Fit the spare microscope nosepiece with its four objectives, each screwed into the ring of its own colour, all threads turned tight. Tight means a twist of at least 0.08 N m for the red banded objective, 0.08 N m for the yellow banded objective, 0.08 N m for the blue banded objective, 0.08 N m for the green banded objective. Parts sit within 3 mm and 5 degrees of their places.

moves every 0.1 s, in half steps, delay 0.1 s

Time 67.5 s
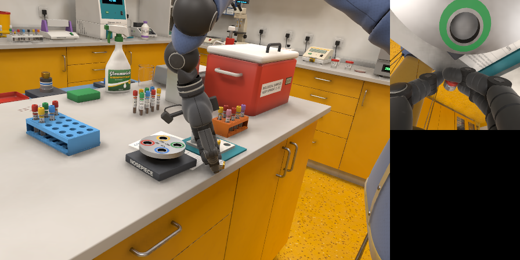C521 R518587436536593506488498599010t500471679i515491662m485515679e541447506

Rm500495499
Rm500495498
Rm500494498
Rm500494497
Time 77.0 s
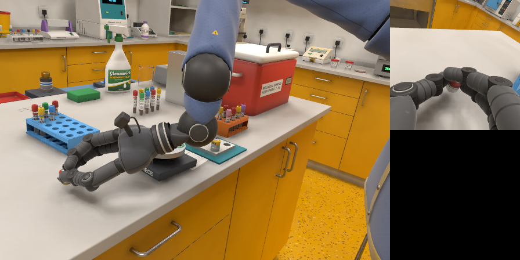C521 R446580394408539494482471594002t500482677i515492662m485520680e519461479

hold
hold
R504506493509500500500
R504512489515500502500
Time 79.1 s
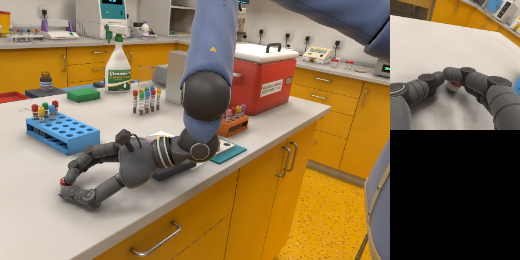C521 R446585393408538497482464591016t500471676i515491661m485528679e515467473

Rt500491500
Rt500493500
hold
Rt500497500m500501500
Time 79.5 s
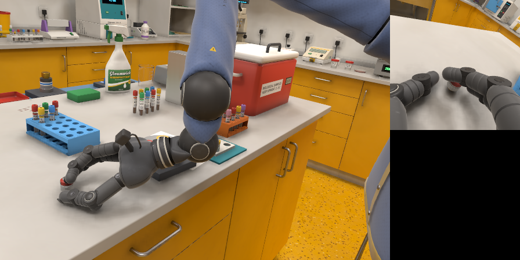C521 R446585393408538497482464591028t500461676i515491661m485532678e515467473

Rt500497500
Rt500496500
R503500495
hold
Rt500497501
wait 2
R513492498t500497501
R522484498
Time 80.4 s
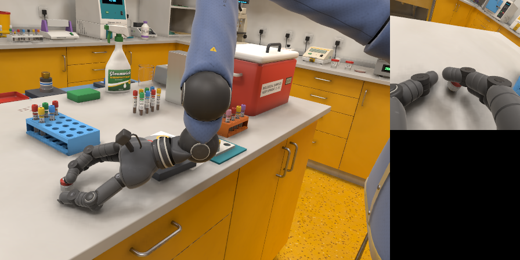C521 R447585393408538497482464592029t500460676i515491661m485532678e514468473

R528470500502500497500
R531460499501500489500t500501500
R526452499502502471500t500502499e536446538
R518450496502502455500e545470580
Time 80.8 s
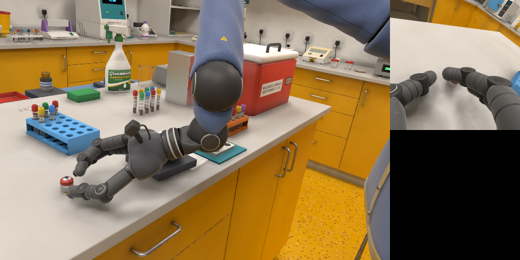C521 R452580394409542497480464591031t500458677i515491661m485532678e517464475

R512448495501500445500e544500598
R508448498500500443500e539494574
R506452497501500450500
R506460494501498462500
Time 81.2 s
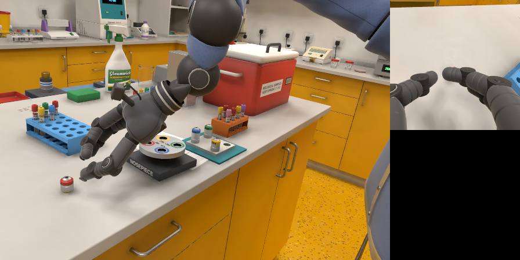C521 R455571394430571498470472591029t500460676i515491661m485532678e525458490

R506472494499498477500
R504486497
hold
R499498497501500498500
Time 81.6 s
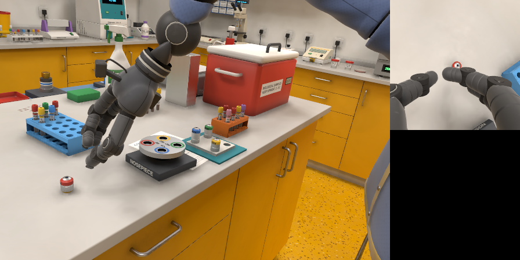C521 R457565393444583498464479591029t500460676i515491661m485532678e528454492

R499498497
hold
R492492498501500494500t500505500i500540517m500498500
R473480499502500480500
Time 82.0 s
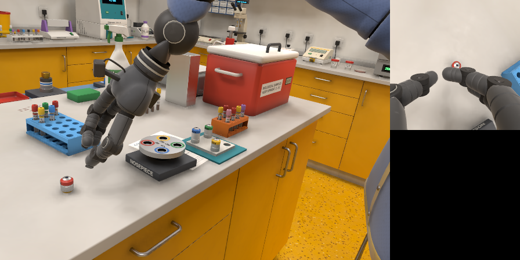C521 R456565394445584498464479591029t500460676i515491661m485532678e528454492

R455476498503498465500
R449488497504494452500t500505500
R447500496504494443500t500501500i500503500m500499500
R456512496503496445500t500503499i500498499m500497499e456514411
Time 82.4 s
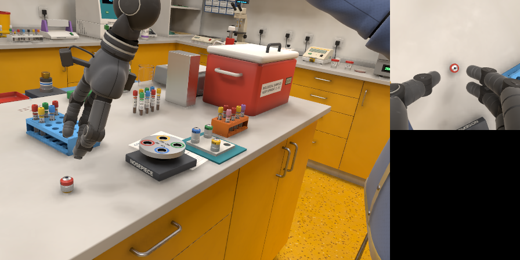C521 R449563394466594499458486590043t500465676i515529678m485531678e525454486

R475530495501496457500t500502500i500501500m500501500e465506416
R492530498501498473500m500501500e478502437
R501516498501500489500e489502466
R503502499501500498500
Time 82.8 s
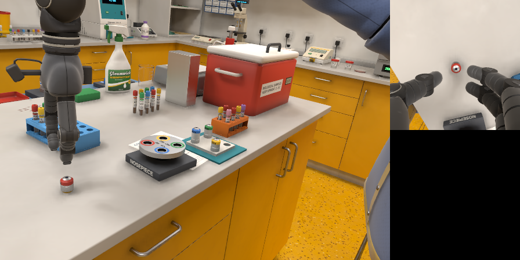C521 R443568394499600500453500588040t500468676i515530678m485530678e519455470

R503496499
hold
R501514498i500499500e497502494
R501548498t500503499i500497499m500498499e493506487
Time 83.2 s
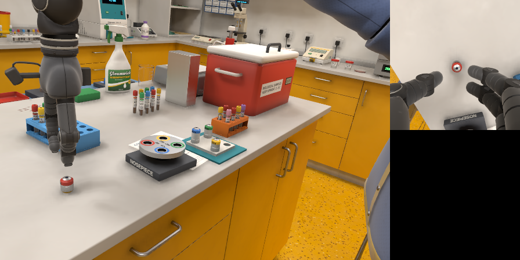C521 R443569394500600500453500588040t500468676i515530678m485531678e518455469

R503568499t500502500i500497500m500498500e487520490
R503564499
R502546497t500505499i500496499m500496499
R502530497t500500501i500499500m500501500
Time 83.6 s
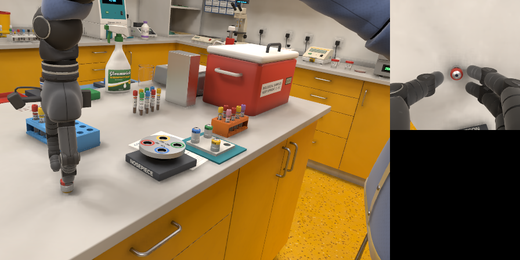C521 R443581394500600500453500588036t500470676i515528678m485529678e517458467

R502514497t500504499i500496499m500497499
R504504497t500500501i500500501m500500501
Rt500502500i500499500
R501498498t500499501i500502501m500500501
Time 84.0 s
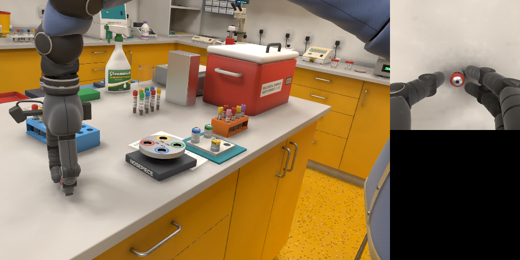C521 R443585394500600500453500588031t500473676i515525677m485527677e515461467

Ri500501500m500499500
Rm500499500
Rt500503500i500497500m500497500
Rt500505500i500495500m500495500
Rt500505500
Rt500505500i500495500m500495500
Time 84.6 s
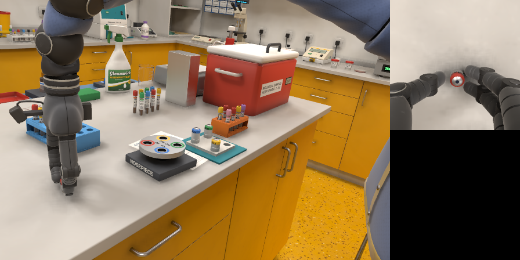C521 R443585394500600500453500588028t500475677i515524678m485525678e515461467

Rt500505500i500495500m500495500
Rt500505500i500495500m500495500
Rt500505500i500495500m500495500
Rt500500499i500495500m500500499
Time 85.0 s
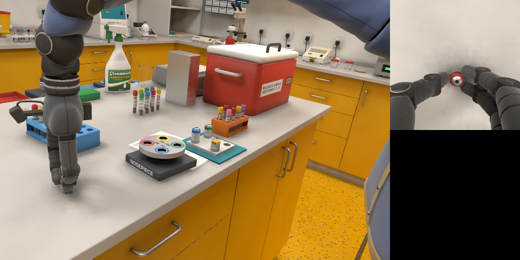C521 R443585394500600500453500588017t500480677i515519678m485520678e515461467

Rt500504498i500498499m500498499
Rt500509496i500494497m500493497
R501496498t500513496i500493497m500491498
R501474498t500511496m500491497
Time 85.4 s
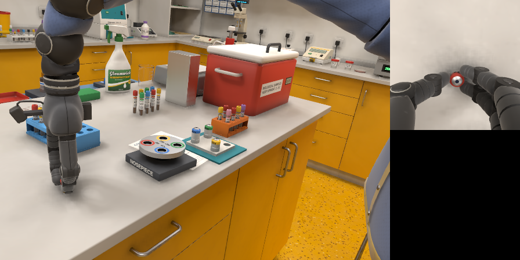C521 R443585394500600500453500588014t500481676i515517678m485519678e515461467

R501448498
R504420500i500492497
R509402505500498500500t500510496m500491497
R526404524t500512495i500491496m500490496
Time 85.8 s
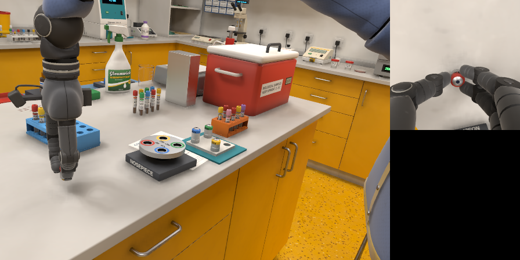C521 R444576394499600500453500588013t500483676i515517678m485519678e518455468

R547424547501496498500t500513495i500489496m500488496
R563452567501496498500t500514494
R571476574501496498500
R576492577
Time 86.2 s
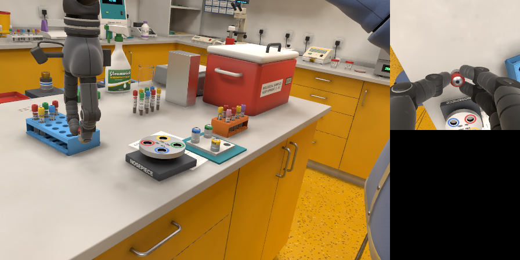C521 R452560403499600500451499587012t500483676i515516678m485518678e528444478

R577498575499496497500
R576498577
R575500574501496498500e558494581
R563500560e550494562
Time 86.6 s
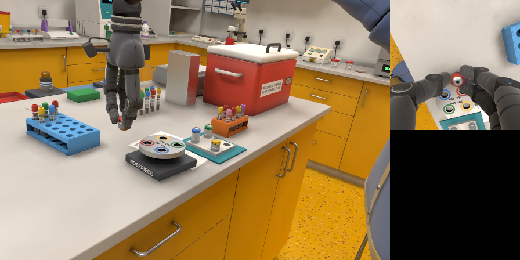C521 R468559420499600500449500586012t500483676i515516678m485518678e540441498

R546500544e536498546
R524498523501500498500
hold
hold
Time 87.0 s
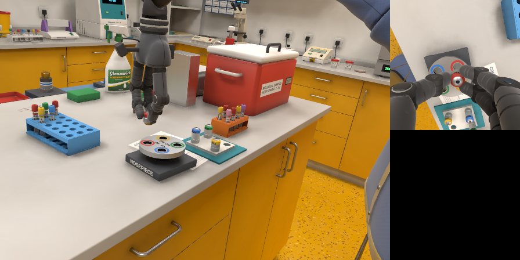C521 R479559431499600500447500585012t500483676i515516678m485518678e548440508

hold
hold
R503496499
R502496501
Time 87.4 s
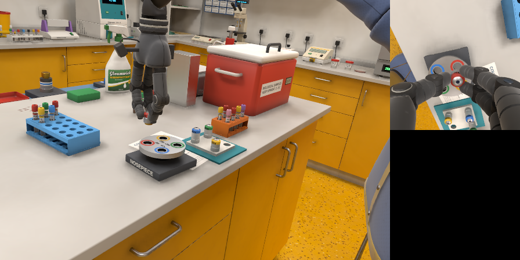C521 R478559431500600500447500585012t500483676i515516678m485518678e548440508

hold
hold
hold
R499528497
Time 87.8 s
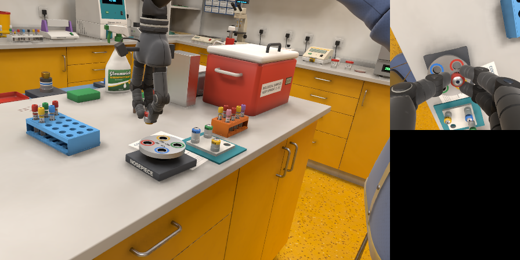C521 R479559431500600500447500585012t500483676i515516678m485518678e548440508

R499556502
R499556502t500511496i500491497m500490497
R501540498t500513495i500490496m500488496
R502522497i500489496
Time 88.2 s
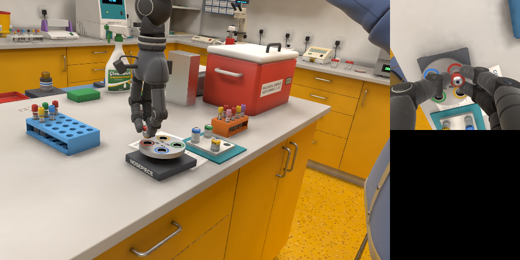C521 R478569432500600500447500585012t500483676i515516678m485519678e545445509

R502512497t500511496i500491497m500489496
R502508497
R502508497500504500500
R501504498500524500500t500513495i500493497m500491497
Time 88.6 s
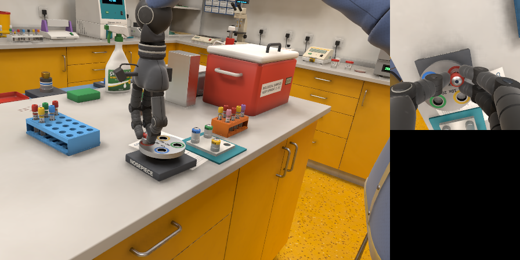C521 R478572432500600500448500585012t500482677i515515677m485517677e544448510

R501502498500546500500t500514494i500492497m500490497
R498502499500572500500t500515494e495520509
R498502499500590500500
R498502499500598500500m500490496
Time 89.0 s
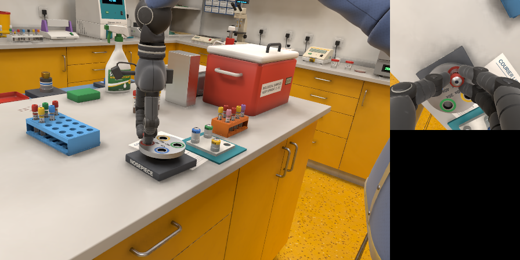C521 R478572432500600500485500599012t500482677i515515677m485517677e543450511

R498502499501598498500
R498502499503600499500e491528509
R498502499502598501500
R498502499502598501500
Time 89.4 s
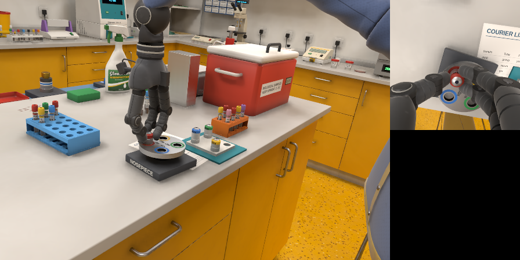C521 R477572432500600500555500584012t500482676i515515677m485517677e542456513

R500502500500600500500e495528513
R500502500500600500500
R500502500500600500500
R500502500503598499500e493526508
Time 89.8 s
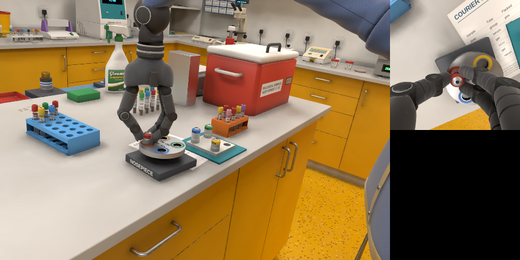C521 R477572432500600500597500526012t500483676i515515677m485518677e541460516

R501502498503596499500
R501502498502594501500e498518508
R501502498500592500500e506490501
R501502498500594500500e504488497
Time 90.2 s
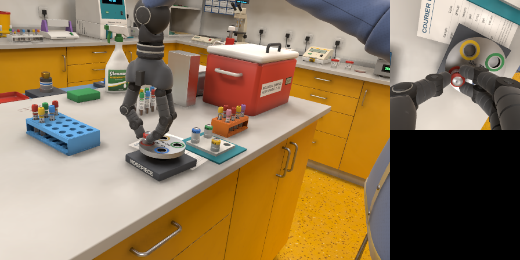C521 R477572433500600500590500457012t500483676i515516677m485518677e540464517

R501502498502596501500
R502502497502596501500e497522510
R502502497500594500500e501512507
R502502497500594500500e504488497
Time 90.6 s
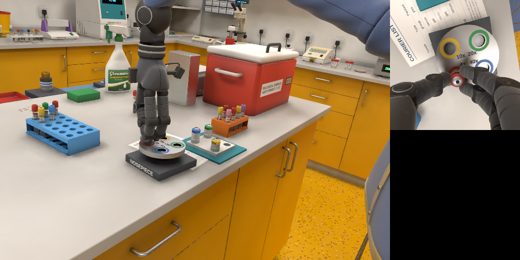C521 R478572433500600500541500409012t500483676i515516677m485518677e541464517

R502502497502594501500e502490497
R500502496503598499500
R500502496500594500500e496522507
R500502496500592500500e499506502
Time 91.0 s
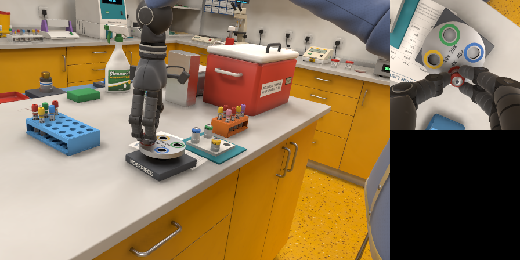C521 R478572433500600500473500404012t500483676i515516677m485518677e541463517

R500502496500594500500e503486495
R500500496503596499500
R500502496503592499500e496508500
R499502497500568500500e503494499
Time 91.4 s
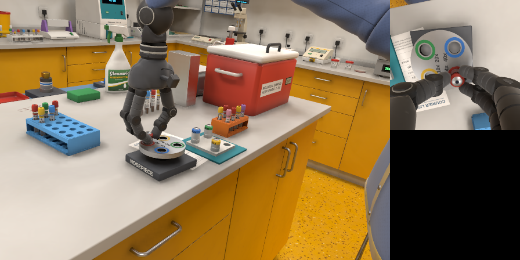C521 R479573433500600500418500443012t500482676i515515677m485517677e541462517

R499500497500544500500e506478494
R498500499500520500500
hold
hold
